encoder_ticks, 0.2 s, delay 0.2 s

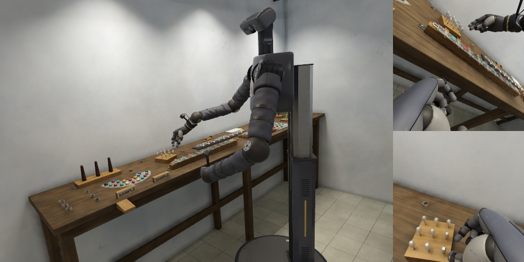R joints 32 44 -54 98 13 -57 102, 600 -217 91, 29 40 -87, 81 -59 0, 9, tips 15 29 125, 15 63 125, 6 44 74, -10 40 66, -21 39 60. L joints 15 39 -61 83 132 -39 -21, 335 30 12, -53 -81 -24, -85 49 22, 28, tips 16 -17 107, 17 -77 108, 6 -44 74, -10 -40 66, -21 -39 60. Torso joints 839. Base. Camera 229 1330 521, 14 -97 -22, -99 -13 -9
2416,2546,1439,3167,2201,1401,3204,9,15,29,125,15,63,125,6,44,74,-10,40,66,-21,39,60,2218,2487,1360,2996,3552,1607,1807,28,16,-17,107,17,-77,108,6,-44,74,-10,-40,66,-21,-39,60,839,0,0,2048

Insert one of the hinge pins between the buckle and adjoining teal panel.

2406,2510,1437,3132,2156,1426,3220,9,15,29,125,15,64,126,6,44,74,-10,40,66,-21,39,60,2218,2487,1360,2996,3552,1606,1806,28,16,-17,106,17,-77,108,6,-44,74,-10,-40,66,-21,-39,60,839,0,0,2048
